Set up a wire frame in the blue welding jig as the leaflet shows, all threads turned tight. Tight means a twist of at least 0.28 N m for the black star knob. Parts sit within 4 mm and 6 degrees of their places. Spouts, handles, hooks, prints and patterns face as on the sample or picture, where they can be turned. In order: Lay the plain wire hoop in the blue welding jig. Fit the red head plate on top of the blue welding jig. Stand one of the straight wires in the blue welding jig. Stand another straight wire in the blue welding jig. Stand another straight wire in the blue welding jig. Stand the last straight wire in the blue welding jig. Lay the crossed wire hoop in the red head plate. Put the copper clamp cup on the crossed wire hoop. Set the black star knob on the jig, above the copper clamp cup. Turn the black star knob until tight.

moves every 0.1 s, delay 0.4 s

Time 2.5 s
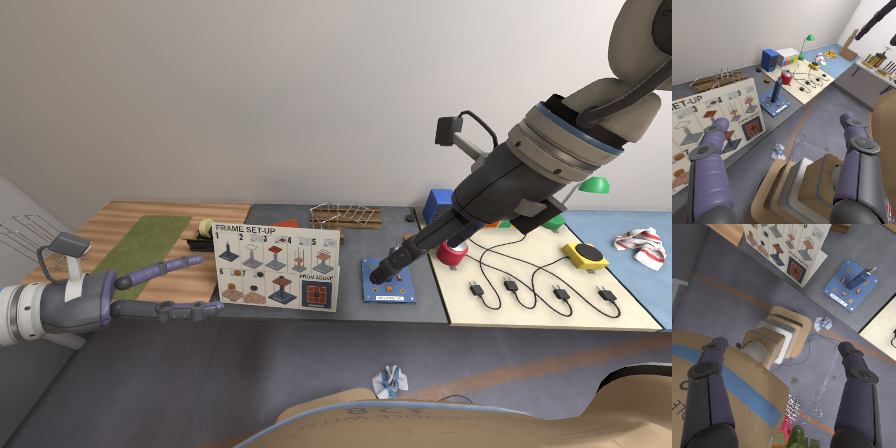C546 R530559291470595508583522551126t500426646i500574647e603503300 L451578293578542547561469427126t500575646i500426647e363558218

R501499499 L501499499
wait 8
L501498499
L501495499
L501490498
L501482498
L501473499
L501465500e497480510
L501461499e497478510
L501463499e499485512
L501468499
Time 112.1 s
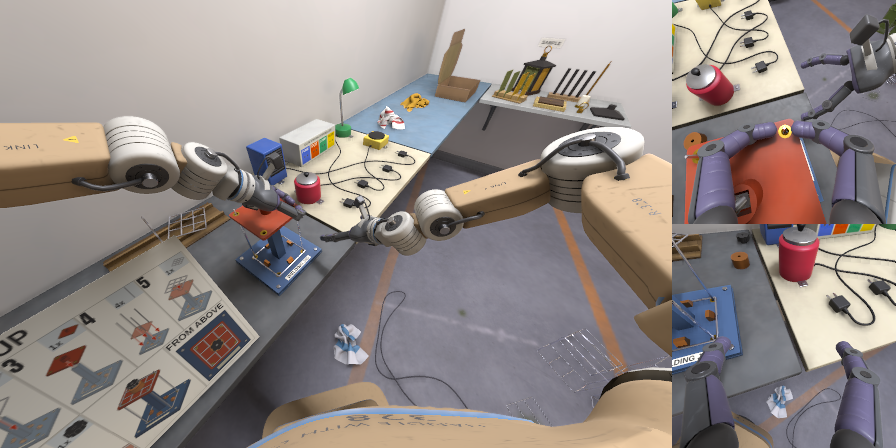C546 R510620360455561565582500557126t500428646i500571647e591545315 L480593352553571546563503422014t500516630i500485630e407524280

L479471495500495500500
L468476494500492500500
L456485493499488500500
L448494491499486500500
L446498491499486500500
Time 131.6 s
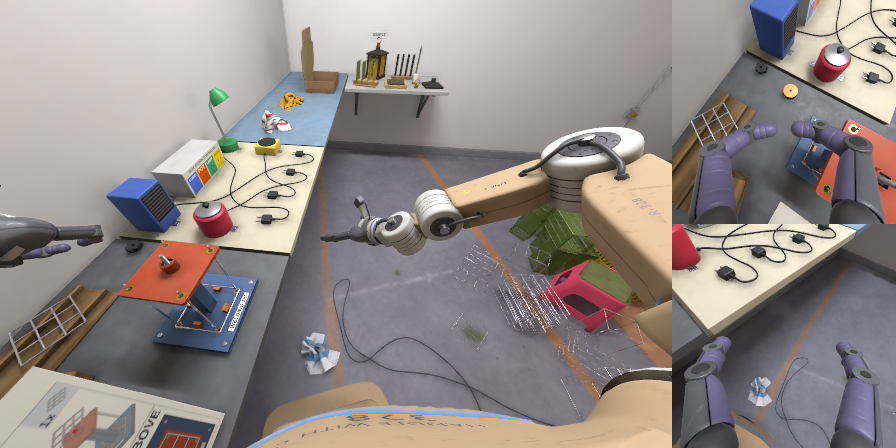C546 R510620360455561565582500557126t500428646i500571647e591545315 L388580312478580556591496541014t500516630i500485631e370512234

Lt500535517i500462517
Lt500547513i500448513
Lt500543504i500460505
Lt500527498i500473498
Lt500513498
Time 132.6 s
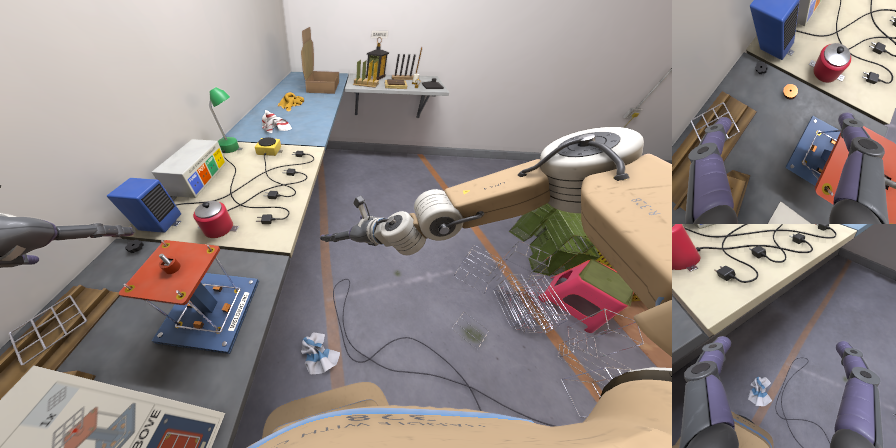C546 R510620360455561565582500557126t500428646i500571647e591545315 L388580312478580556591496541126t500575646i500426647e370512234

L484513494499495500500t500498501i500503501
L476520491498492499500t500496501i500507501
L468526489498490499500t500503499i500495498
L463531488498489499500t500499500i500501500
L461533488497488499500t500503498i500495498
L460532487497488500500t500501499e493525495
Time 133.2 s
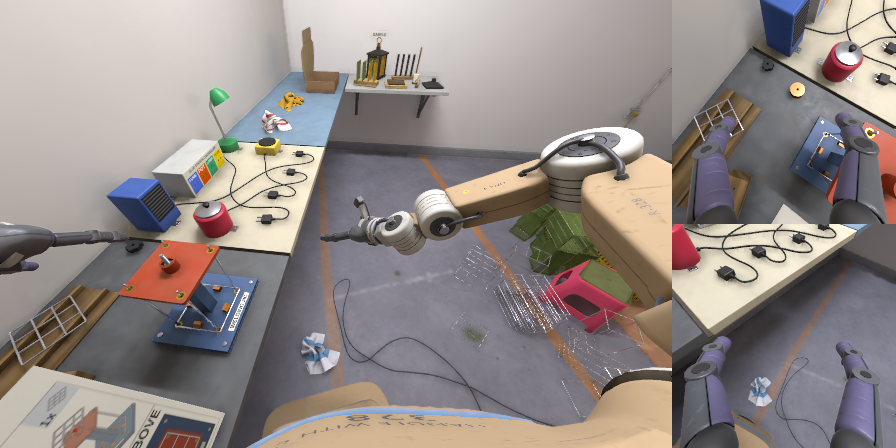C546 R510620360455561565582500557126t500428646i500571647e591545315 L383584311476581554589496546121t500570648i500433649e369514233

L460532487498487500500e493528494
L460533486498487499500e495525496
L461532487498488499500e497518497
L461532488498488500500e499514501
L465527489498489500500
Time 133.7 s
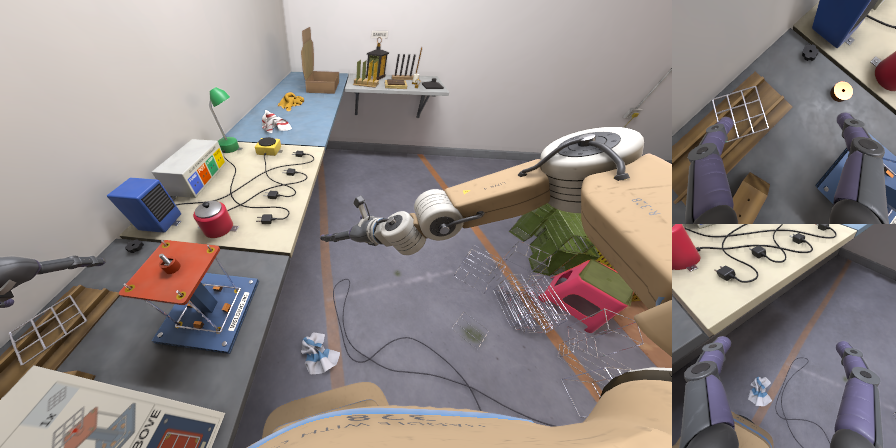C546 R510620360455561565582500557126t500428646i500571647e591545315 L362602305467584543577497564125t500571646i500430647e364526228

L472522491498491500500
L481515494499494500500
L489509496500497500500
L496502498
hold
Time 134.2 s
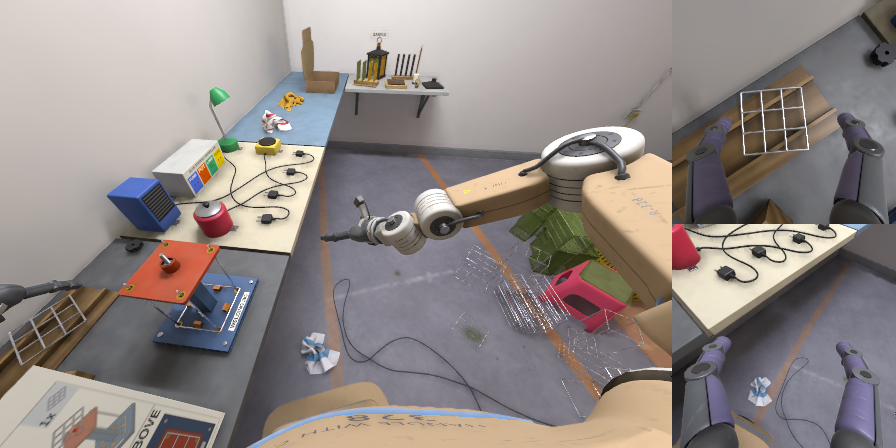C546 R510620360455561565582500557126t500428646i500571647e591545315 L340620298460586530560500580126t500572646i500429647e363536228

hold
hold
hold
L502498500500499500500
hold
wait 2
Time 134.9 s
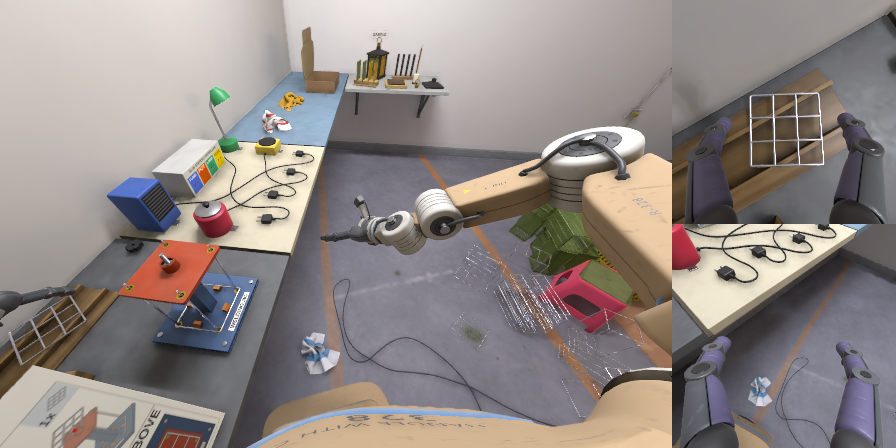C546 R510620360455561565582500557126t500428646i500571647e591545315 L337623298459587529558500581126t500572646i500429647e362537228

L501502499500502500500
L501506499500504500500
L501511499500505501500
L502514499500504501500
L502516499500503500500e501511502
L501515499500502500500e501512503
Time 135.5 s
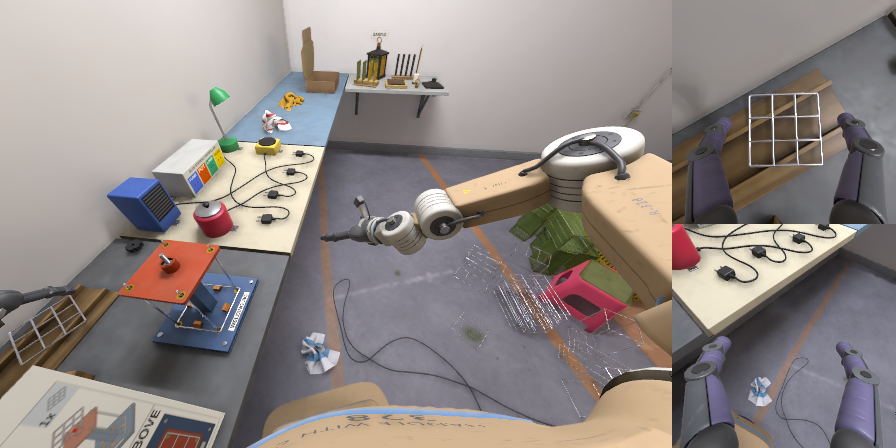C546 R510620360455561565582500557126t500428646i500571647e591545315 L337623298460587529558500581126t500572646i500429647e363537228

L501512499e501509504
L502508499
hold
L501499499
hold
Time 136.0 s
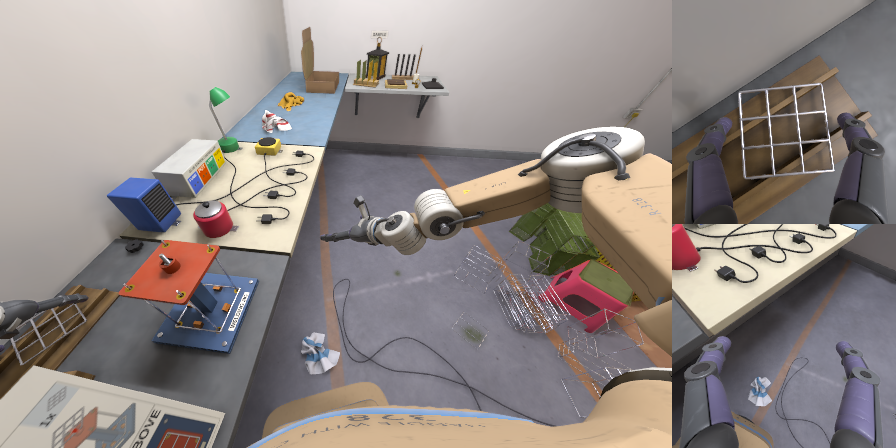C546 R510620360455561565582500557126t500428646i500571647e591545315 L337632298461587531563501578126t500572646i500429647e362541228

Lt500494500i500505500
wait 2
Lt500497500i500504500
Li500504500
Lt500498500i500504500
Lt500498500i500504500
Lt500499500i500501500
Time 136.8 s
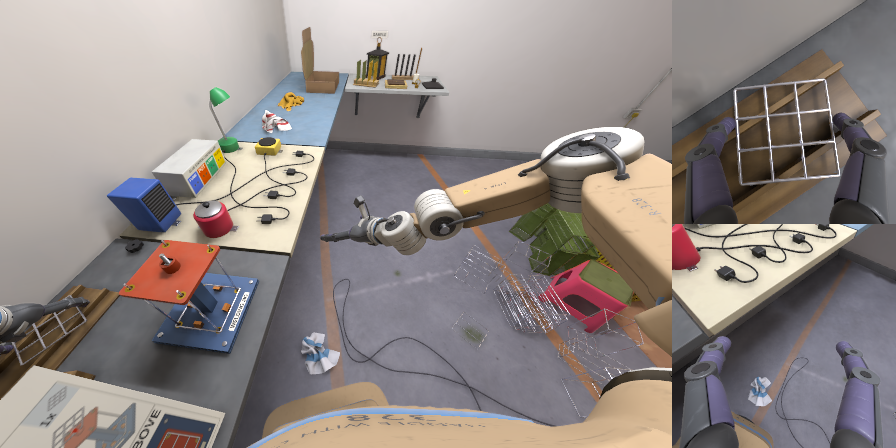C546 R510620360455561565582500557126t500428646i500571647e591545315 L337634298461587531563500577113t500565646i500435647e363543229

Lt500498501i500505501
Lt500494502i500511502
Lt500491502i500515502
hold
Lt500490501i500515502
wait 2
L501494500
L502488500500501500500
L507479500500502500500
L513471500500504500500
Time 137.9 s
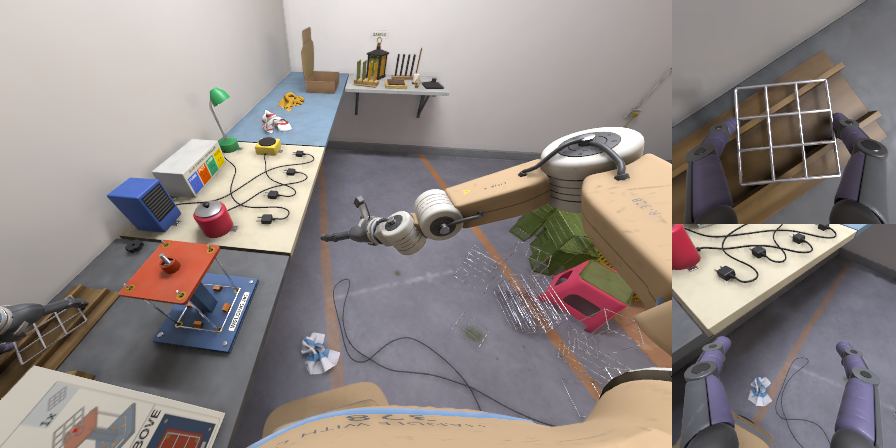C546 R510620360455561565582500557126t500428646i500571647e591545315 L337634298461587532563500577107t500563647i500439647e363543229

L520463502500506500500
L526459503500508500500
L530456504500509500500
L532456504500510500500
L532455504499510500500
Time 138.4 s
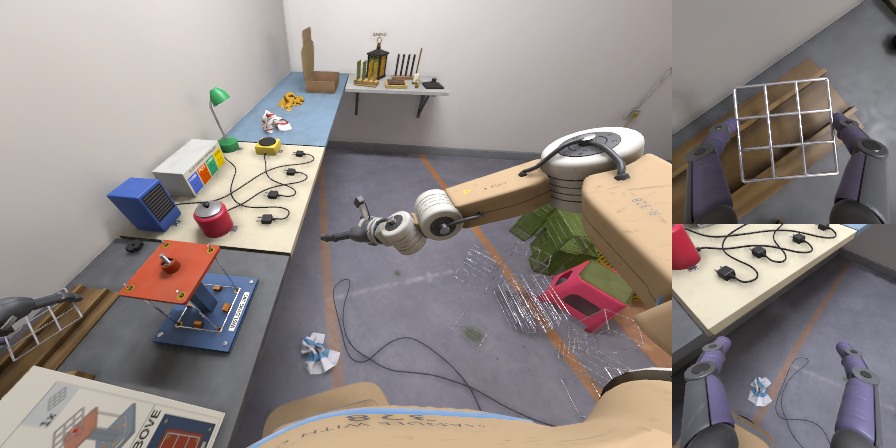C546 R510620360455561565582500557126t500428646i500571647e591545315 L341625298463586533567500574107t500563647i500439647e362540226

L532455504499511500500
L532455504499510500500e503479507
L533455504500510499500e506471508
L534456504500511499500e509465508
L536458504499512500500e510464507
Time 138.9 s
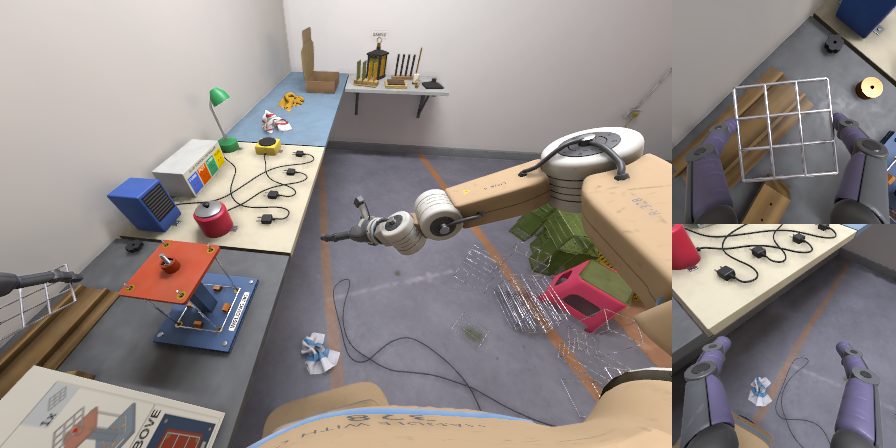C546 R510620361455561565582500557126t500428646i500571647e591545315 L356602301469586540579500562107t500563646i500439647e362534223

L540464505499513500500e511467509
L544472506499514500500e511474512
L548481507500515499500e511480514
L551488507500517499500e511484516
L552494506499517500500e511485519
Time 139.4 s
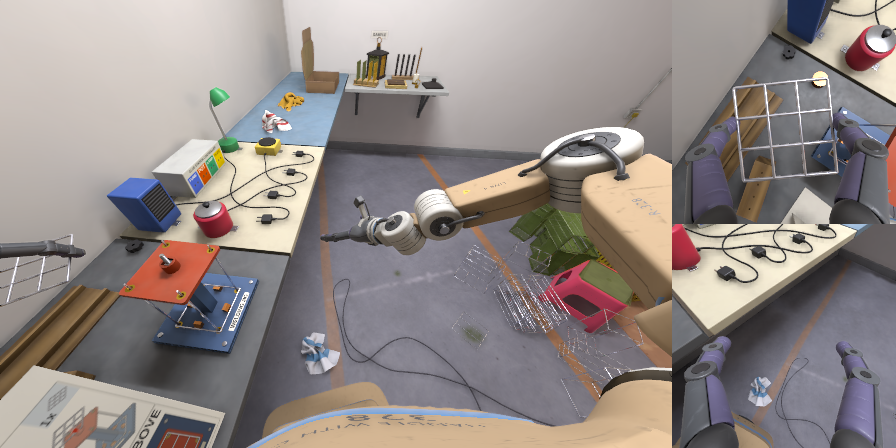C546 R510620361455561565582500557126t500428646i500571647e591545315 L376579304478586546591500542107t500563646i500439647e366517226

L554497507499518500500e512487522
L553499507500518499500e513489522
L551500507500517499500e513491522
L546503506500515499500e512494522
L536505505500512499500e510498519
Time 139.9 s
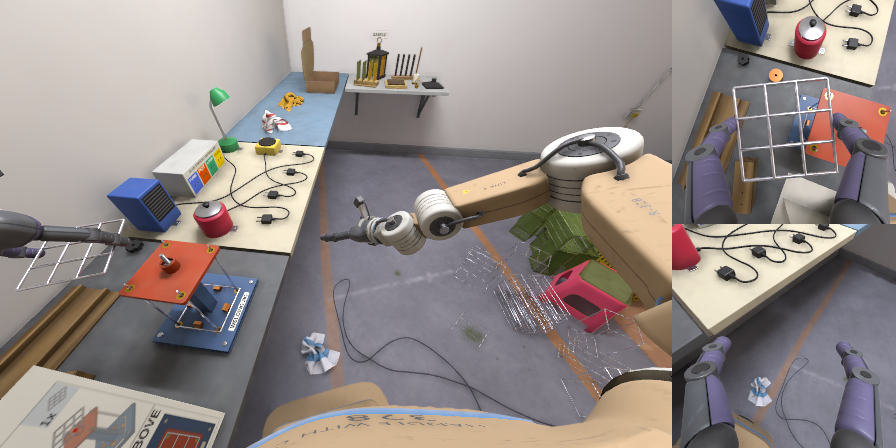C546 R510620361455561565582500557126t500428646i500571647e591545315 L402574308492587549599501513107t500563646i500439647e372508235

L525506503500509499500e507500514
L515505501500505499500
L506502499
L502499499501501500500
hold
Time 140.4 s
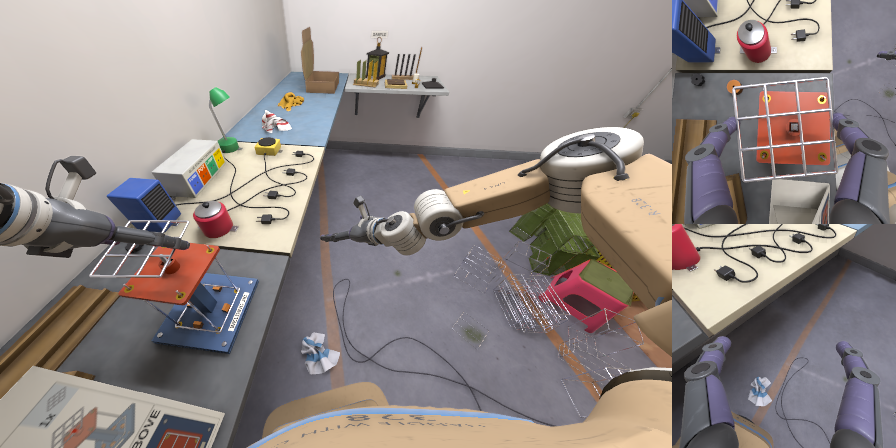C546 R510620360455561565582500557126t500428646i500571647e591545315 L423576311504587550600501490107t500563646i500439647e377504243

hold
hold
hold
L500499498
L499499498
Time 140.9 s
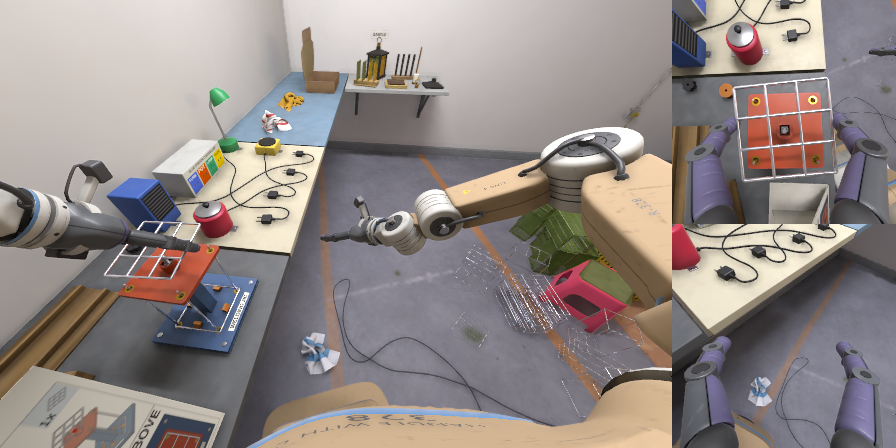C546 R510620360455561565582500557126t500428646i500571647e591545315 L425577311506586550599500487107t500563646i500439647e379505245

hold
hold
hold
L501501498500501500500
L501505498500503500500
L500510498500505500500
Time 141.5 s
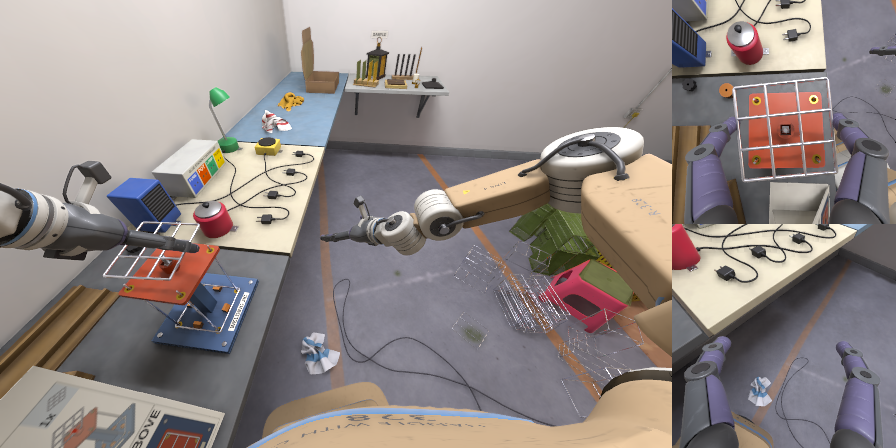C546 R510620360455561565582500557126t500428646i500571647e591545315 L425578311506586550599500487107t500563646i500439647e378505245

L500514497500505500500
L500515498500503500500
L501515498500502500500
L501512498
L501509499
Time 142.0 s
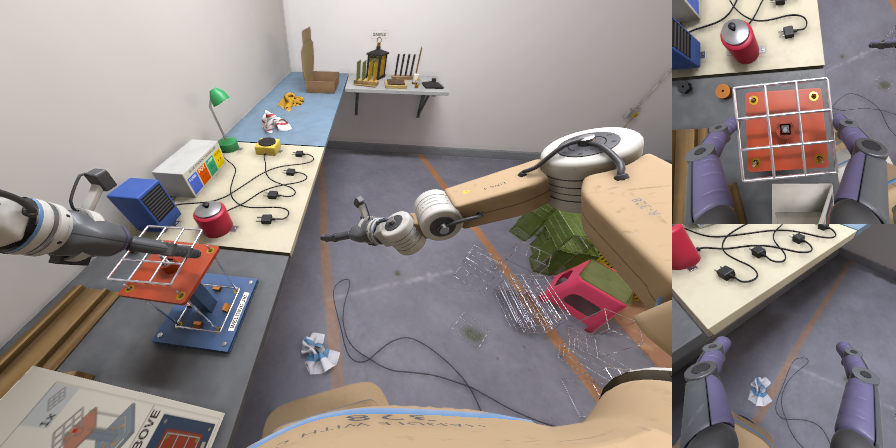C546 R510620360455561565582500557126t500428646i500571647e591545315 L425581311509587549598500482107t500563646i500439647e377507245

L501507499
L501505499
hold
hold
hold
